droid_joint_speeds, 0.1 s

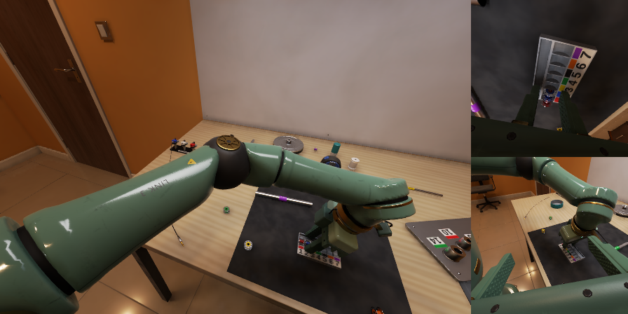R joints 16 42 22 142 -101 94 -66, 372 -188 216, 27 90 -35, 96 -21 19, 110. L joints 100 -7 -102 67 -134 123 -52, 504 -14 25, -5 36 -93, -99 -11 0, 30. Torso joints 224. Base. Camera 195 40 471, 72 37 -59, 46 -89 0

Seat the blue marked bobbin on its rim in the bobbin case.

[0.00, 0.00, 0.01, 0.00, 0.00, 0.00, 0.00, 0.00, 0.08, -0.01, 0.01, -0.01, 0.05, 0.05, -0.05, 0.69, 0.000, 0.000, 0.000, 0.00]
